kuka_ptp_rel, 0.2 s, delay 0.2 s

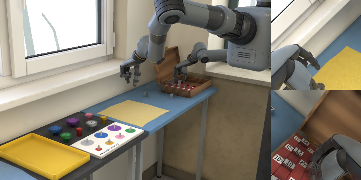R joints 19 50 -43 109 24 -58 45, 567 -192 62, -1 0 -100, 98 18 -1, 14, tips 17 31 123, 25 61 124, 6 61 124, -13 42 57. L joints 87 96 -121 129 27 -37 88, 519 292 159, 1 0 -100, -100 0 -1, 19, tips 16 -22 124, 26 -71 125, 6 -44 75, -13 -40 67. Torso joints 658. Base. Camera -543 1459 618, 63 -71 -30, -74 -67 3

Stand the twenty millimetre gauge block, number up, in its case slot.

R: PTP_REL {A1 -0.06, A2 -0.08, A3 -0.13, A4 0.05, A5 -0.46, A6 -0.14, A7 0.15}
R: GRIP(0.2)
L: PTP_REL {A1 -0.02, A2 0.04, A3 -0.01, A4 -0.01, A5 -0.02, A6 0.05, A7 -0.01}
L: GRIP(18.2)
